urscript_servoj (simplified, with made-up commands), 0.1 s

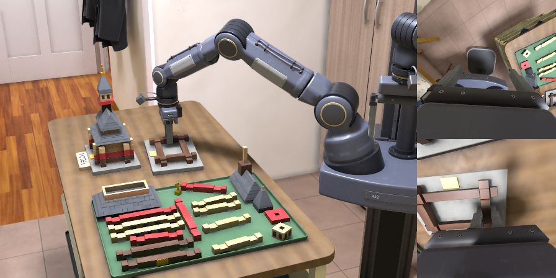R joints 96 41 -17 62 20 60 -51, -75 -743 36, 0 0 -100, -89 -45 0, 18. L joints -48 30 -1 80 -13 85 50, 372 -58 319, 0 0 -100, 0 -100 0, 110. Torso joints 579. Base. Camera 1584 -169 838, -88 -23 -42, -25 97 -1
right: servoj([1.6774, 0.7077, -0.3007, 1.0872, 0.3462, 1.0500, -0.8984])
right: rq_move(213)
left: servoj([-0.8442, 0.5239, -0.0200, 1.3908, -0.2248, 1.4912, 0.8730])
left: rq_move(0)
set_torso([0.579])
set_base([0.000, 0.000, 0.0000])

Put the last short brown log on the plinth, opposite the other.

right: servoj([1.6770, 0.7120, -0.3014, 1.0830, 0.3456, 1.0501, -0.8965])
right: rq_move(190)
set_base([0.000, 0.000, 0.0003])
